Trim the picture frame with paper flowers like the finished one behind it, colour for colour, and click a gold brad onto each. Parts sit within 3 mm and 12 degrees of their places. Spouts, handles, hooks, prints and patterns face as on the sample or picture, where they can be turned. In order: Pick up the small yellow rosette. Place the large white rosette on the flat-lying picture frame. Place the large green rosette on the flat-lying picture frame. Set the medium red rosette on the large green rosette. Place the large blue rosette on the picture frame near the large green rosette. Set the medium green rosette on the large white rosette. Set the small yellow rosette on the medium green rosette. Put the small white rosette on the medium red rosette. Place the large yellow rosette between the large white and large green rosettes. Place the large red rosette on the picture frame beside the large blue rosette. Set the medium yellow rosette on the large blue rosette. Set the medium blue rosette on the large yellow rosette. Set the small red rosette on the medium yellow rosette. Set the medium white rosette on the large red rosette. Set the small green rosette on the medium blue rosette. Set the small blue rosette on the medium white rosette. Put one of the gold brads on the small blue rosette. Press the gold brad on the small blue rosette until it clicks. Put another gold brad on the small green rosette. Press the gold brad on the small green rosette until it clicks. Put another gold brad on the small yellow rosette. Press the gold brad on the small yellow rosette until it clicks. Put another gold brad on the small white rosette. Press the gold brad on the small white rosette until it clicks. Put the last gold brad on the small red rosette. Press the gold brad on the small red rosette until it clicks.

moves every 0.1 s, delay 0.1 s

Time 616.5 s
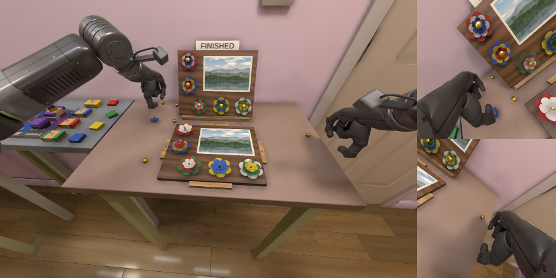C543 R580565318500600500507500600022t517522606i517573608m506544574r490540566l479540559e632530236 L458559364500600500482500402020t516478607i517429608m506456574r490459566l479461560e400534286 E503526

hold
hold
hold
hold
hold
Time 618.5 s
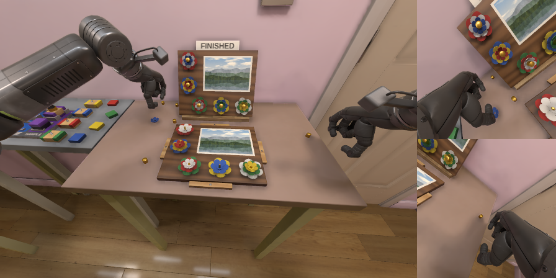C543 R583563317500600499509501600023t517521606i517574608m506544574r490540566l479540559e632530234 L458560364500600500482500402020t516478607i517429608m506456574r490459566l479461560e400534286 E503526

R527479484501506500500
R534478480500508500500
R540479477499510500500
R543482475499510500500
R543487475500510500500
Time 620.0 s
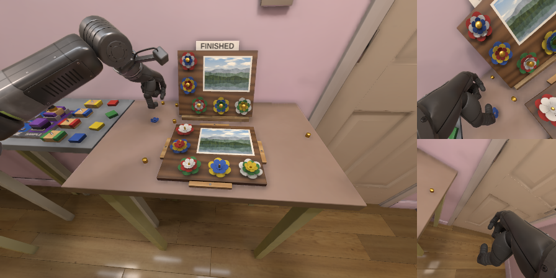C543 R621556296500600500538500592023t517521606i517574608m506544574r490540566l479540559e639550213 L459565364500600500482500402020t516478607i517429608m506456574r490459566l479461560e402540285 E503526

hold
hold
hold
hold
hold
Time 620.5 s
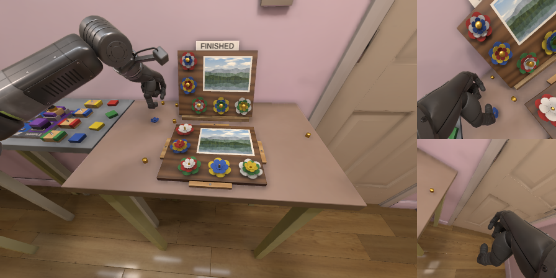C543 R621556296500600500538500592023t517521606i517574608m506544574r490540566l479540559e639550213 L459565364500600500482500402020t516478607i517429608m506456574r490459566l479461560e402540285 E503526

hold
hold
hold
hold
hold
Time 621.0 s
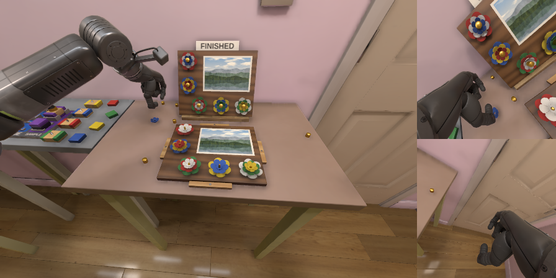C543 R621556296500600500538500592023t517521606i517574608m506544574r490540566l479540559e639550213 L459565364500600500482500402020t516478607i517429608m506456574r490459566l479461560e402540285 E503526

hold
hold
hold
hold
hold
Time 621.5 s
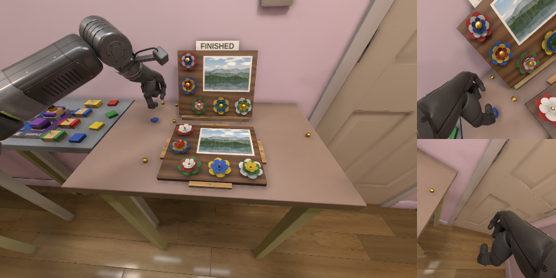C543 R621556296500600500538500592023t517521606i517574608m506544574r490540566l479540559e639550213 L459565364500600500482500402020t516478607i517429608m506456574r490459566l479461560e402540285 E503526

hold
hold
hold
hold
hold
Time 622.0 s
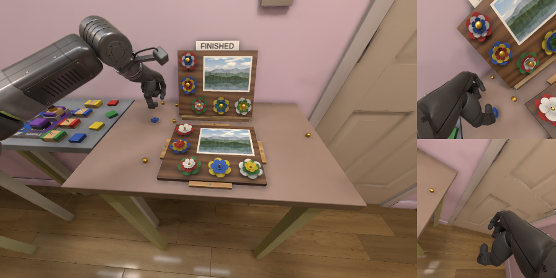C543 R621556296500600500538500592023t517521606i517574608m506544574r490540566l479540559e639550213 L459565364500600500482500402020t516478607i517429608m506456574r490459566l479461560e402540285 E503526

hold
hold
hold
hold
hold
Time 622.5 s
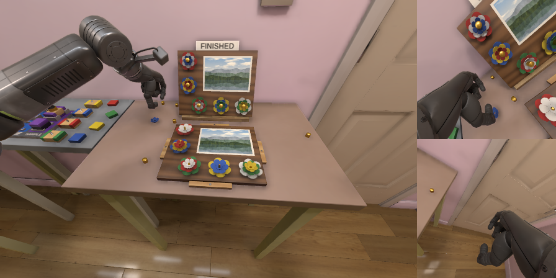C543 R621556296500600500538500592023t517521606i517574608m506544574r490540566l479540559e639550213 L459565364500600500482500402020t516478607i517429608m506456574r490459566l479461560e402540285 E503526

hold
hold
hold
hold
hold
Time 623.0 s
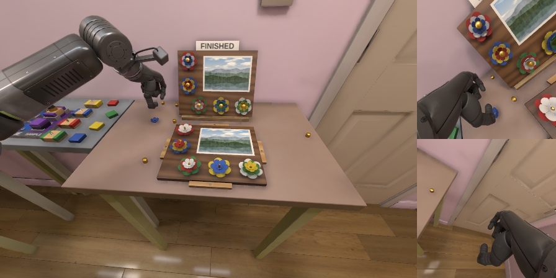C543 R621556296500600500538500592023t517521606i517574608m506544574r490540566l479540559e639550213 L459565364500600500482500402020t516478607i517429608m506456574r490459566l479461560e402540285 E503526

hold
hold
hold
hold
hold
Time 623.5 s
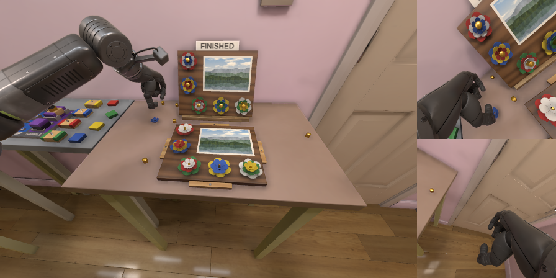C543 R621556296500600500538500592023t517521606i517574608m506544574r490540566l479540559e639550213 L459565364500600500482500402020t516478607i517429608m506456574r490459566l479461560e402540285 E503526

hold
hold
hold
Rt500498504i499503506
Rt502490513i498513514
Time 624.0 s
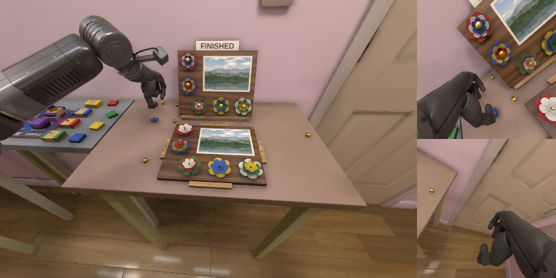C543 R621556296500600500538500592024t517520607i516575609m506544574r490540566l479540559e639550213 L459565364500600500482500402020t516478607i517429608m506456574r490459566l479461560e402540285 E503526

Rt500479517i498524516
Rt499472512i500526509
Rt500479504
Rt498488499i501507499
hold
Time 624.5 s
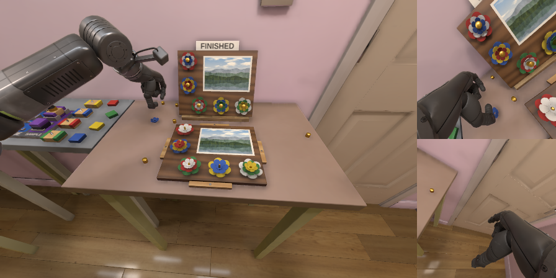C543 R621556296500600500538500592071t516489623i515606624m506544574r490540566l479540559e639550213 L459565364500600500482500402020t516478607i517429608m506456574r490459566l479461560e402540285 E503526

hold
hold
hold
hold
hold
hold
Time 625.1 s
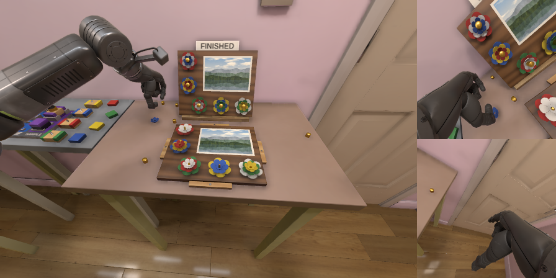C543 R621556296500600500538500592072t515488623i515606624m506544574r490540566l479540559e639550213 L459565364500600500482500402020t516478607i517429608m506456574r490459566l479461560e402540285 E503526

hold
hold
hold
hold
hold
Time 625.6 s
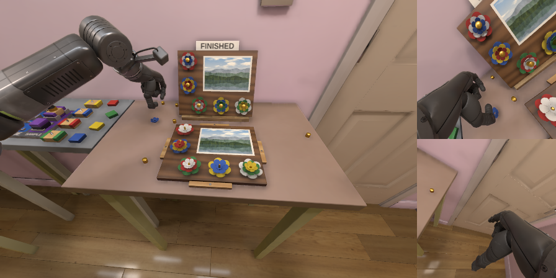C543 R621556296500600500538500592072t515488623i515606624m506544574r490540566l479540559e639550213 L459565364500600500482500402020t516478607i517429608m506456574r490459566l479461560e402540285 E503526

hold
hold
hold
hold
R503499498500501500500t500502501i500497501l500499501 L499496496
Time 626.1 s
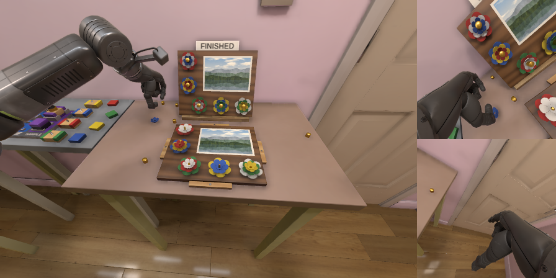C543 R621556296500600500538500592072t515488623i515606624m506544574r490540566l479540559e639550213 L459565364500600500482500402020t516478607i517429608m506456574r490459566l479461560e402540285 E503526

R508501497500502500500t500507501i500492502 L498492492
R517503494500503500500t500512501i500489501 L497485485
R524507492500505500500t500513501i499488501 L497479478500501500500
R531514488500508501500i499488500 L497473470500502500500
R535523484500510501500i500488500 L497468463
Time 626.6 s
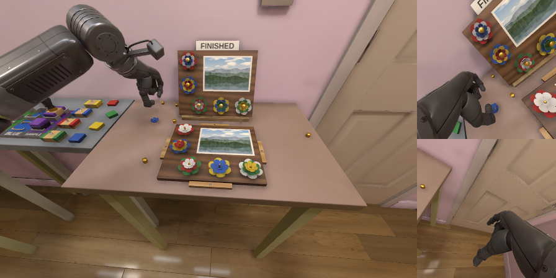C543 R627553294499600500544500590051t515502627i515592625m506544574r490540567l479539560e637548208 L457553357500600500482500402020t516478607i517429608m506456574r490459566l479461560e396531282 E503526

R534532481500511500500t500503498i500489500 L498465458500502500500
R530539480500511500500t500508499i500489500 L499464456e490482486
R524545479500511500500t500510500i500495500 L499465454499502500500
R519548479500512500500t500511500i500495500e491522470 L500467453499502500500
R513550479500512500500t500501500i500498500e489523471 L502470453499502500500
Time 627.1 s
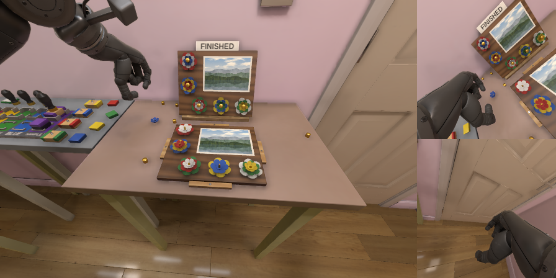C543 R645579285498600500560501580033t515512624i515577626m506544574r490540567l479539560e636566193 L458541335500600500479500402020t516478607i517429608m506456574r490459566l479461560e392529275 E503526

R509551480500512500500t500501500i500495500m500500499r500501498l500501499e488520473 L503473456499502500500
R505551480500511501500i500498500m500500501r499500500e488514474 L503476461
R501553480499511501500t500504500m500500501e488513475 L502483468499502500500
R498553481500512500500t500505500m500500501l500500501e488512479 L502489479
R497552482500512500500t500505500e489509481 L501492487
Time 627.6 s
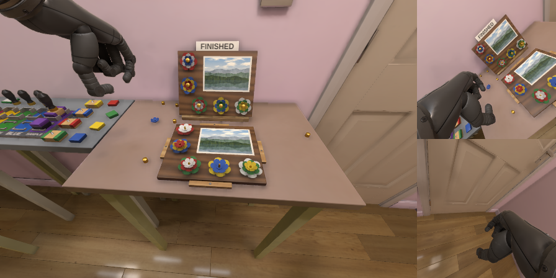C543 R648606275497600500576503565028t515516625i515574626m506543574r490540566l479540559e629574180 L460530316500600500475500403020t516478607i517429608m506456574r490459566l479461560e390523271 E503526

R495552480500512500500i500496499m500500499r500501499l500499500e490507485 L500497494
R493551481500512500500m500500497r500501498l500500498e490510486 L499497497
R490552481500511501500t500501500i500501500m499500500r501500500l501500500e494502490
R489552482500511501500i500502501m500500501r500500501e502488497
R488552481499512500500e509480505
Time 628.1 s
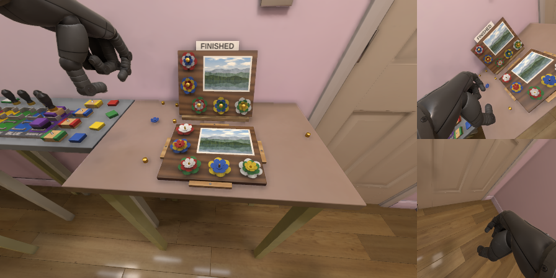C543 R645634265496600500588504548023t515520625i515572625m506543573r490540566l479539559e626575174 L460529314500600500475500403020t516478607i517429608m506456574r490459566l479461560e391523271 E503526

R486550482500512500500e513479515
R486545484500511501500e516478524
R488540486500510501500e524469543
R489538487500509500500e526463565
R485543486499510501500e521472582
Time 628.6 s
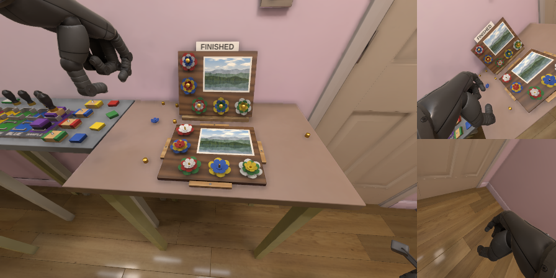C543 R639659257495600500595504531023t515520625i515573626m507543574r490540566l479539560e636560192 L460529314500600500475500403020t516478607i517429608m506456574r490459566l479461560e391523271 E503526

R482546486499512501500e511493585
R480548485499513501500
R479549484500513501500
R478549482501512500500
R477549481501511500500e480545544
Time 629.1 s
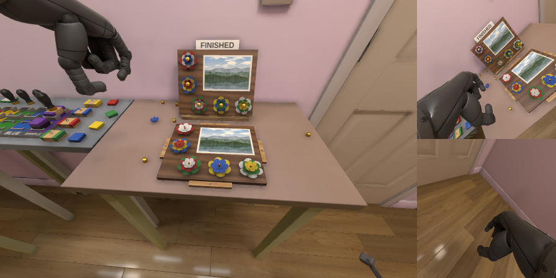C543 R628678249494600500599506511023t515520625i515573626m507543574r490540566l479539560e634561232 L459523314500600499475500403020t516478607i517429608m506456574r490459566l479461560e389517271 E503526

R475548482500512501500e480549524
R475547483500512501500e481550508
R475548483499512501500e480551499
R474547482499512501500e476549498
R473547482499512501500
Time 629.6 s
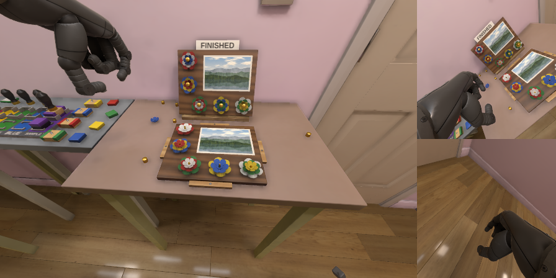C543 R617709240493600502599507490023t515520625i515573626m507543574r490540566l479539560e625593237 L460528314500600499475500403020t516478607i517429608m506456574r490459566l479461560e391523270 E503526

R473546483500511500500
R472546484500511500500
R471544484500512501500
R472542485499511501500
R475538486499510500500e459533497
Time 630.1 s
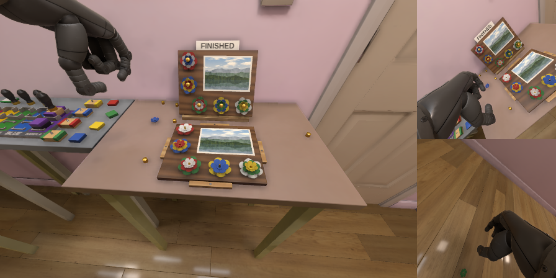C543 R604732233493600503596508472023t515520625i515573626m507543574r490540566l479539560e610611237 L460529314500600499475500403020t516478607i517429608m506456574r490459566l479461560e391523270 E503526

R478531489500508500500e463526497
R483523492500506500500
R489515494500504500500
R494508496500503500500
R498503499
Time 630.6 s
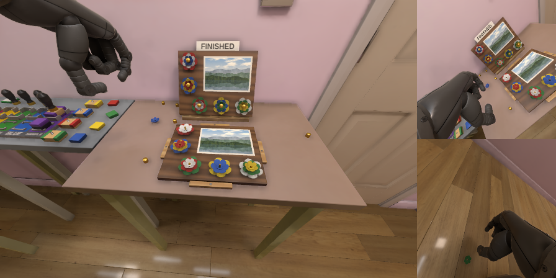C543 R594747227493600503591508459023t515520625i515573626m507543574r490540566l479539560e594624234 L460529314500600499475500403020t516478607i517429608m506456574r490459566l479461560e391523270 E503526

hold
R500499500
hold
hold
hold
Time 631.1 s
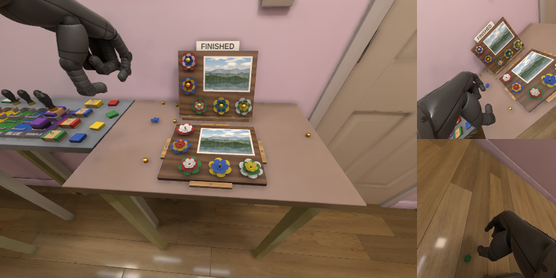C543 R593748227493600503590508458023t515520625i515573626m507543574r490540566l479539560e592624234 L460529314500600499475500403020t516478607i517429608m506456574r490459566l479461560e391523270 E503526

hold
R501500501 L501499499
hold
hold
hold
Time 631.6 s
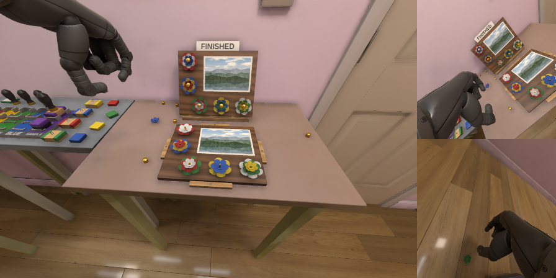C543 R593748227493600503590508458023t515520625i515573626m507543574r490540566l479539560e592624234 L461529314500600499475500403020t516478607i517429608m506456574r490459566l479461560e391523271 E503526

hold
hold
hold
hold
hold
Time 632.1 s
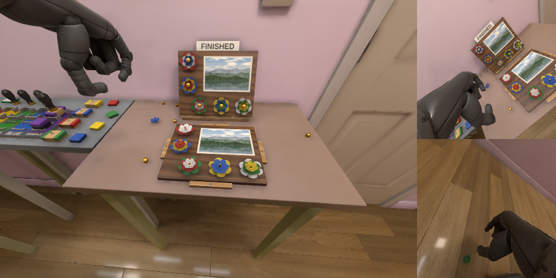C543 R593748227493600503590508458023t515520625i515573626m507543574r490540566l479539560e592624234 L461529314500600499475500403020t516478607i517429608m506456574r490459566l479461560e391523271 E503526

hold
hold
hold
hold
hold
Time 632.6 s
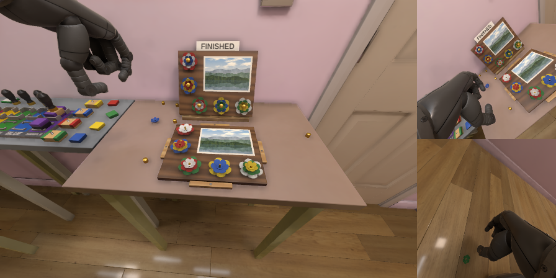C543 R593748227493600503590508458023t515520625i515573626m507543574r490540566l479539560e592624234 L461529314500600499475500403020t516478607i517429608m506456574r490459566l479461560e391523271 E503526

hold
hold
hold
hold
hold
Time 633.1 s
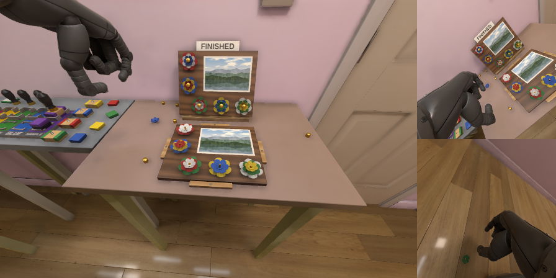C543 R593748227493600503590508458023t515520625i515573626m507543574r490540566l479539560e592624234 L461529314500600499475500403020t516478607i517429608m506456574r490459566l479461560e391523271 E503526

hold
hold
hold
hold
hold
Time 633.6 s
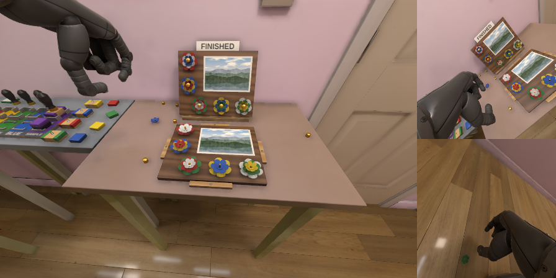C543 R593748227493600503590508458023t515520625i515573626m507543574r490540566l479539560e592624234 L461529314500600499475500403020t516478607i517429608m506456574r490459566l479461560e391523271 E503526

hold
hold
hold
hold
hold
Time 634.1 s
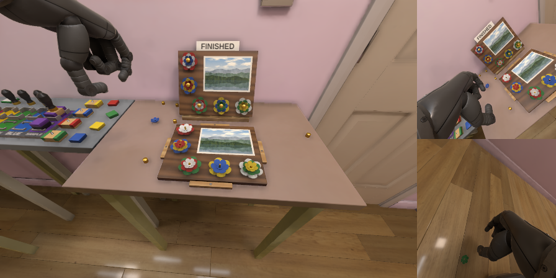C543 R593748227493600503590508458023t515520625i515573626m507543574r490540566l479539560e592624234 L461529314500600499475500403020t516478607i517429608m506456574r490459566l479461560e391523271 E503526

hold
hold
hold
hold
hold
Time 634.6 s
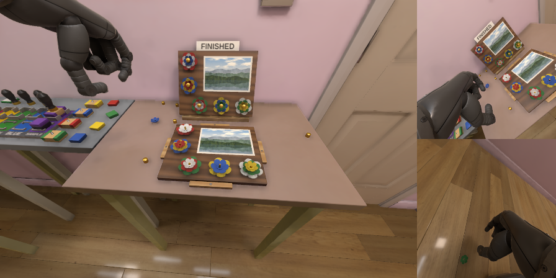C543 R593748227493600503590508458023t515520625i515573626m507543574r490540566l479539560e592624234 L461529314500600499475500403020t516478607i517429608m506456574r490459566l479461560e391523271 E503526

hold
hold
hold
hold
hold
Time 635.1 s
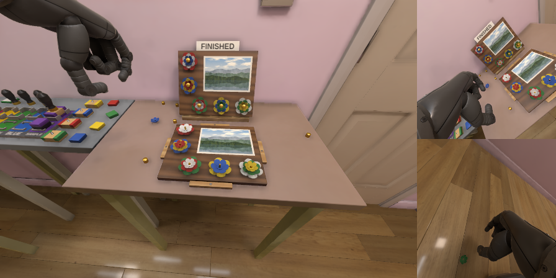C543 R593748227493600503590508458023t515520625i515573626m507543574r490540566l479539560e592624234 L461529314500600499475500403020t516478607i517429608m506456574r490459566l479461560e391523271 E503526

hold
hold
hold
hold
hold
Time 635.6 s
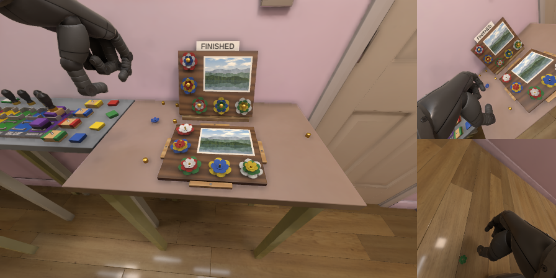C543 R593748227493600503590508458023t515520625i515573626m507543574r490540566l479539560e592624234 L461529314500600499475500403020t516478607i517429608m506456574r490459566l479461560e391523271 E503526

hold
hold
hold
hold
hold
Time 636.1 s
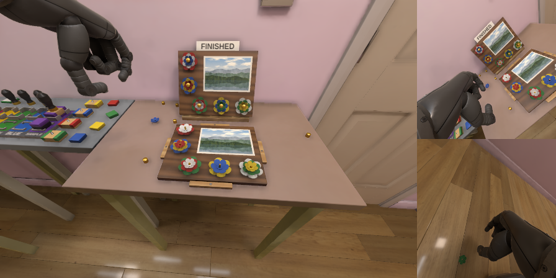C543 R593748227493600503590508458023t515520625i515573626m507543574r490540566l479539560e592624234 L461529314500600499475500403020t516478607i517429608m506456574r490459566l479461560e391523271 E503526

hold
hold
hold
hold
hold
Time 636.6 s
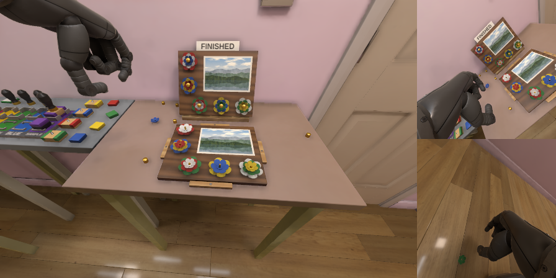C543 R593748227493600503590508458023t515520625i515573626m507543574r490540566l479539560e592624234 L461529314500600499475500403020t516478607i517429608m506456574r490459566l479461560e391523271 E503526

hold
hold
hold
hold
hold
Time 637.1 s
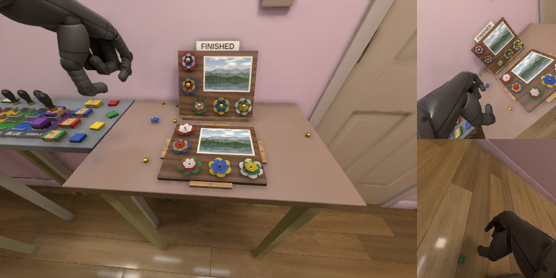C543 R593748227493600503590508458023t515520625i515573626m507543574r490540566l479539560e592624234 L461529314500600499475500403020t516478607i517429608m506456574r490459566l479461560e391523271 E503526

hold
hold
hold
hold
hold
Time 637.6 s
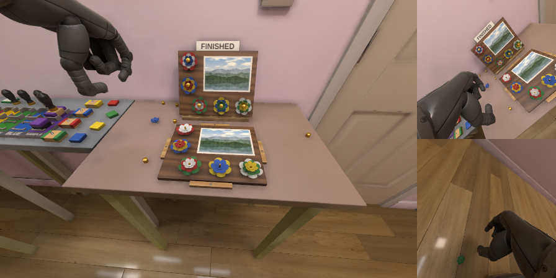C543 R593748227493600503590508458023t515520625i515573626m507543574r490540566l479539560e592624234 L461529314500600499475500403020t516478607i517429608m506456574r490459566l479461560e391523271 E503526

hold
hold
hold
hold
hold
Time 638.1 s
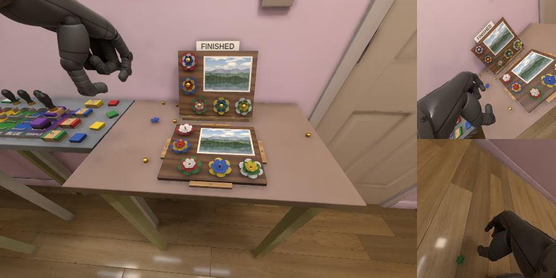C543 R593748227493600503590508458023t515520625i515573626m507543574r490540566l479539560e592624234 L461529314500600499475500403020t516478607i517429608m506456574r490459566l479461560e391523271 E503526

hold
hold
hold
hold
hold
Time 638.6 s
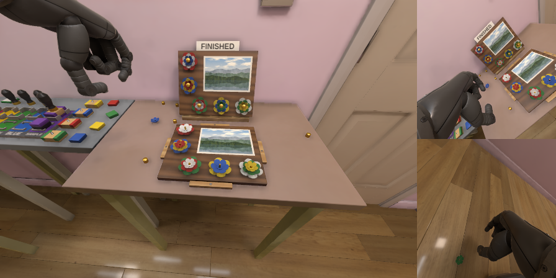C543 R593748227493600503590508458023t515520625i515573626m507543574r490540566l479539560e592624234 L461529314500600499475500403020t516478607i517429608m506456574r490459566l479461560e391523271 E503526

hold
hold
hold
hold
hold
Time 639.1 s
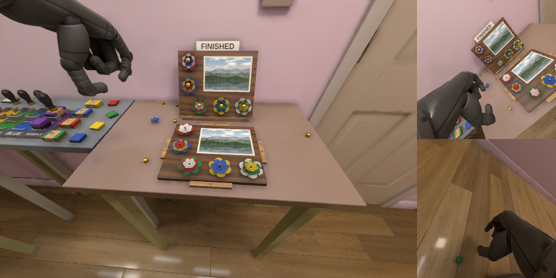C543 R593748227493600503590508458023t515520625i515573626m507543574r490540566l479539560e592624234 L461529314500600499475500403020t516478607i517429608m506456574r490459566l479461560e391523271 E503526

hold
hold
B499500502
B496498510
B491496522
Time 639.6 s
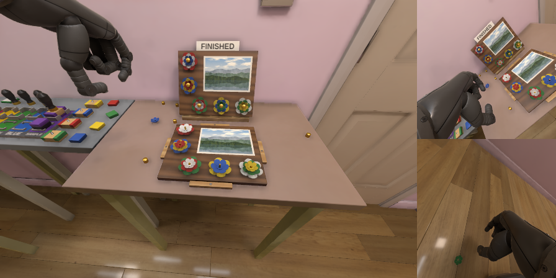C543 R593748228493600503591508458023t515520625i515573626m507543574r490540566l479539560e592624234 L460529313500600499476499403020t516478607i517429608m506456574r490459566l479461560e390523269 E503526

B486493535
B481491546
B477489556
B474488563
B471486570
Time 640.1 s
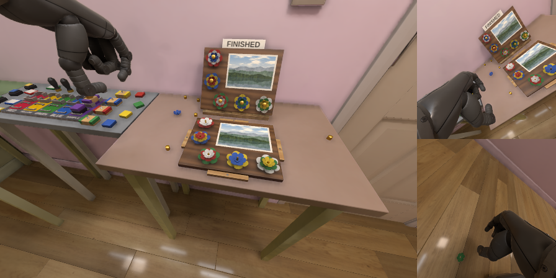C544 R595746225493600503592508463023t515520625i515573626m507543574r490540566l479539560e593622232 L458527304500600499480500402020t516478607i517429608m506456574r490459566l479461560e389521253 E503526

B469485575
B469484578
B469485577
B470485576
L501499500 B471486572
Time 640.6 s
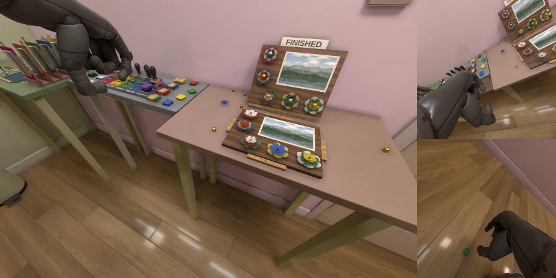C543 R590746229492600503592508462023t515520625i515573626m507543574r490540566l479539560e588623236 L453527308500600499480500402020t516478607i517429608m506456574r490459566l479461560e385521257 E503526

B473487566
B476488558
B480490548
B485493538
B490496527
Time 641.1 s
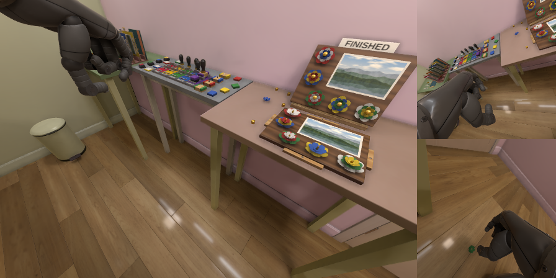C543 R593748229492600503592508461023t515520625i515573626m507543574r490540566l479539560e591624236 L458529311500600500478500402020t516478607i517429608m506456574r490459566l479461560e389523264 E503526

B494498514
hold
hold
hold
hold
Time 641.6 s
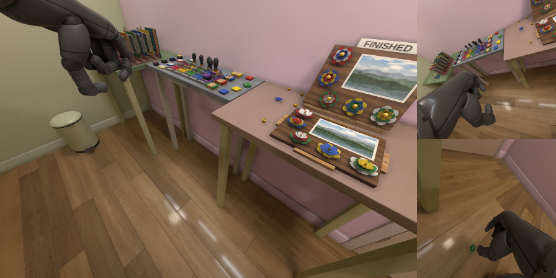C544 R593746232493600503590508458023t515520625i515573626m507543574r490540566l479539560e592623238 L461527318500600499475500403020t516478607i517429608m506456574r490459566l479461560e391521275 E503526

hold
hold
hold
hold
R500502498 L500503500e502508506
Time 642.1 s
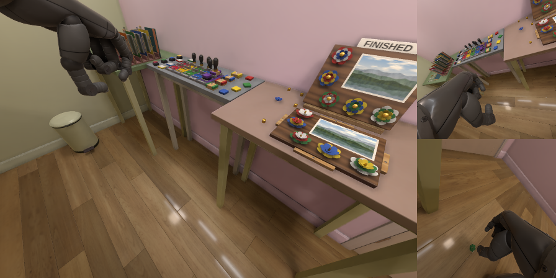C544 R593746231493600503590508458023t515520625i515573626m507543574r490540566l479539560e592623238 L461527318500600499475500403020t516478607i517429608m506456574r490459566l479461560e391521275 E503526

R500508496499500500500e503510497 L500510502499500500500e505521515
R499517495e507520496 L500520503e508535524
R500524496499500500500e508527497 L501527503499500500500e509543527
R500529497e505531498 L501531502e508546526
R500525499e508528500 L500524500e508538522
